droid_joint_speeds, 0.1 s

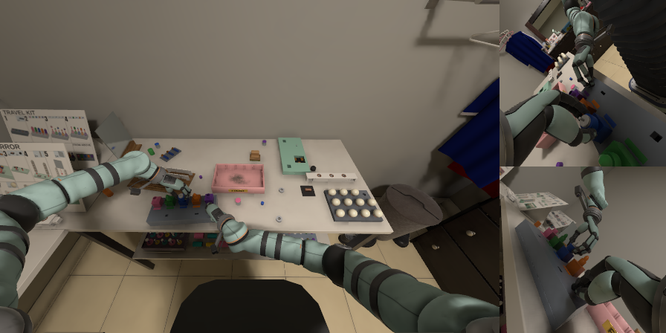R joints 34 6 -71 78 -28 -40 89, 415 164 53, 44 37 -82, 63 52 57, 0, tips 12 40 102, 20 41 105, 6 44 106. L joints 51 61 -68 75 139 -67 -66, 465 282 91, 0 0 -100, -1 100 0, 20, tips 13 -24 104, 20 -57 105, 6 -56 105. Torso joints 343. Base. Head 0 45. Camera 92 2 673, 68 0 -73, 0 -100 0

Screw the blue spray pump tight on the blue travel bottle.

[0.00, 0.00, 0.00, 0.00, 0.00, -0.01, 0.00, 1.00, 0.000, 0.000, 0.000, 0.000, 0.000, 0.000, 0.000, 0.000, 0.000, 0.25, -0.49, 0.01, -0.77, 0.38, -1.46, -0.88, 0.93, 0.000, 0.000, 0.000, 0.000, 0.000, 0.000, 0.000, 0.000, 0.000, 0.000, 0.000, 0.000, 0.00, 0.00, 0.00]
